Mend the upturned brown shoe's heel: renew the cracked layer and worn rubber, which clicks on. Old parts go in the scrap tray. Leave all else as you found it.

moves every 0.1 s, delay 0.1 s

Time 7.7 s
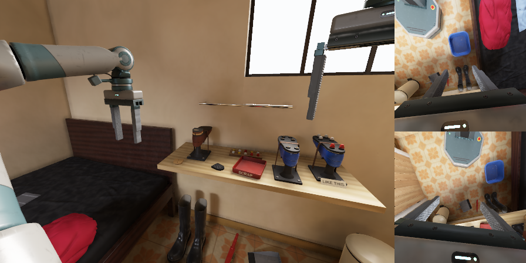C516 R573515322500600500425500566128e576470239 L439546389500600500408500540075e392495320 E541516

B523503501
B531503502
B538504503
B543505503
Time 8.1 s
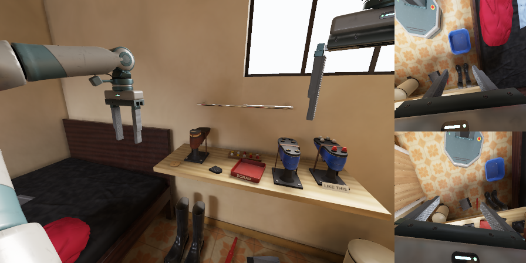C516 R573515322500600500425500566128e575470238 L440547390500600500408500540075e392495319 E541516

B548506503
B554507504
B558507505
B561507505
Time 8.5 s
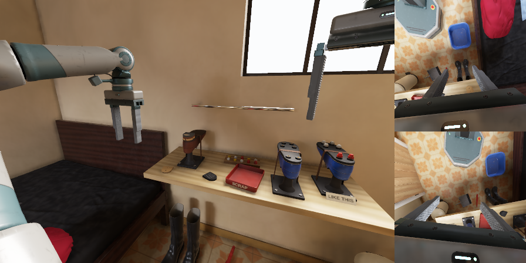C516 R573515322500600500425500566128e574470237 L439546389500600500408500540075e391495318 E541516

B564507504
B566508504
B567508505
B566508505
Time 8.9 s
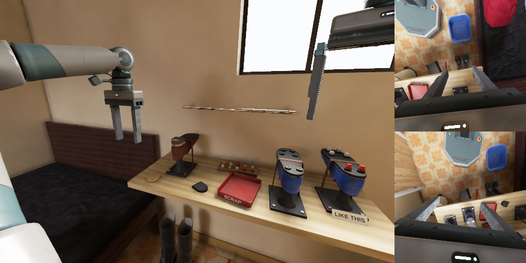C516 R573515322500600500425500566128e574470236 L439546389499600500408500540075e390495317 E541516

B565507505
B563507504
B560507504
B557507504
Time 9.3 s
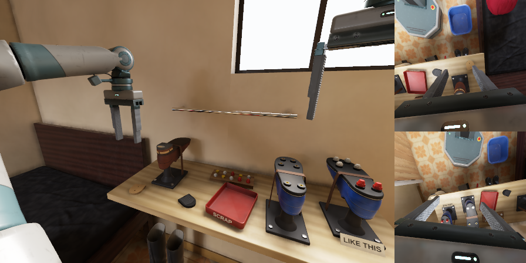C516 R572515322500600500425500566128e574470236 L439547389500600500408500540075e390495317 E541516

B552506504
B547505503
B541505503
B535504503
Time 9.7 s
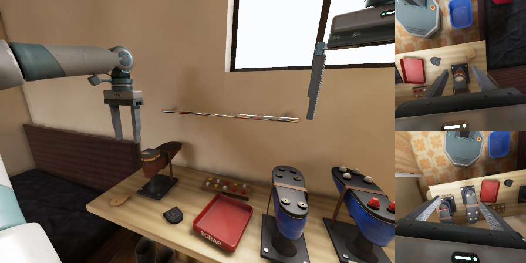C516 R572515321500600499425500566128e574470237 L439547389499600500408500540075e391495318 E541516

B528503502
B521502501
B513502501
B506501501
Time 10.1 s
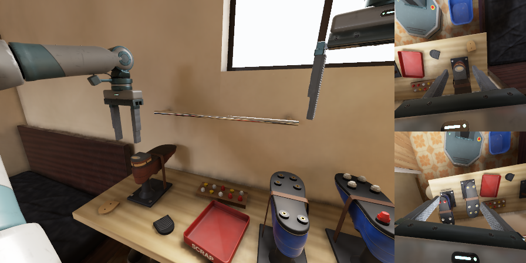C516 R572515321500600499425500566128e575470238 L439547389499600500408500539075e391495319 E541516

hold
hold
hold
hold
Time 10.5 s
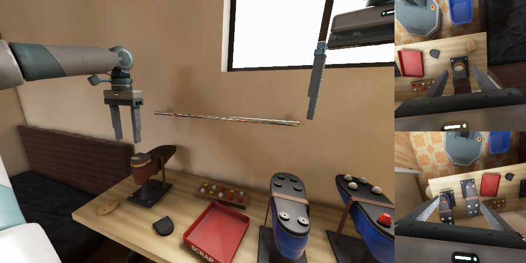C516 R572515321500600500425500566128e576470239 L439546389500600500408500540075e392495320 E541516

hold
hold
hold
R500499498 E501501
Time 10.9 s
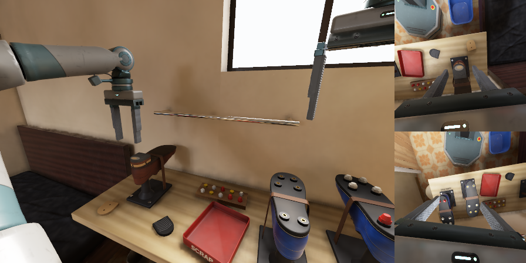C516 R573515322500600500425500566128e576470239 L439547389500600500408500540075e392495320 E541516

E514511
E535528
E552540
E549539
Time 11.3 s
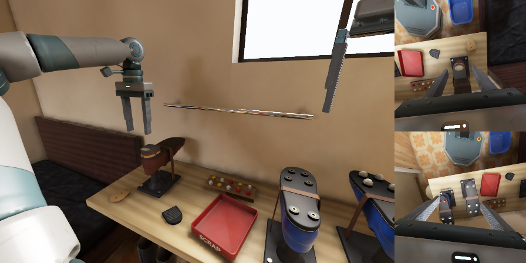C520 R580514316500600500430500572128e576469233 L452545394500600500412500547075e400493329 E546520

hold
hold
hold
hold
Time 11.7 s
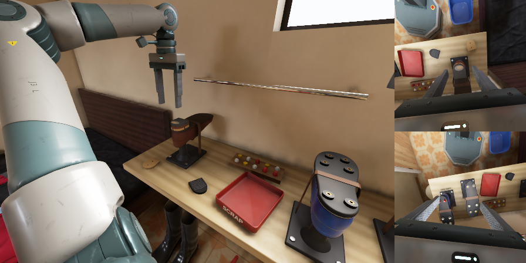C526 R591511305500600500441500581128e576466224 L476543399499600500419500559075e415491342 E554526

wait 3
L504504502
L508510505
L514521510
L517530513
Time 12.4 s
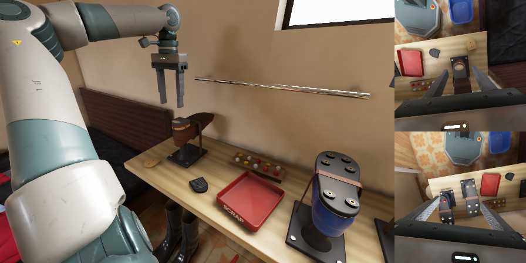C526 R591511304500600500441500581128e577466223 L478544401499600500419500559075e416491344 E554526

L515536511
L510535507
L504529502
L501522499
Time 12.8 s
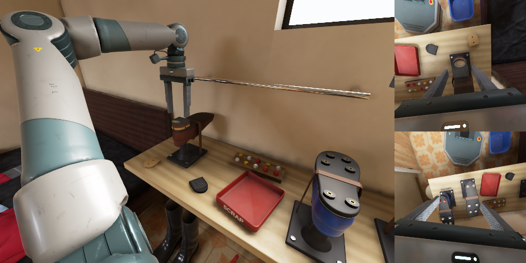C526 R591511304500600500441500581128e576466223 L483556405499600500419499559075e419495349 E554526

L500513498
hold
hold
L500499499500500499460
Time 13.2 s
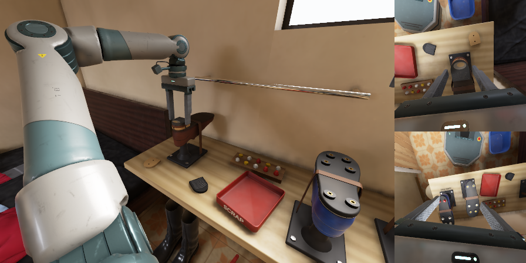C526 R591511304500600500441500581128e576466223 L483563405499600500419500559075e418498351 E554526

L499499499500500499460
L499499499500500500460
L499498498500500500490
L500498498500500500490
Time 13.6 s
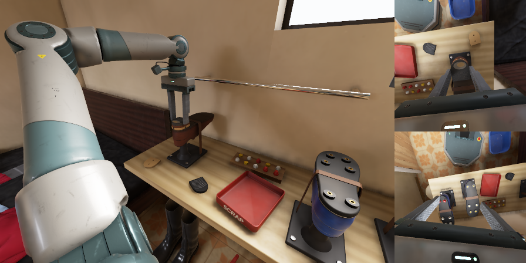C526 R591511304500600500441500581128e576466223 L483563405500600500419500559057e417498351 E554526

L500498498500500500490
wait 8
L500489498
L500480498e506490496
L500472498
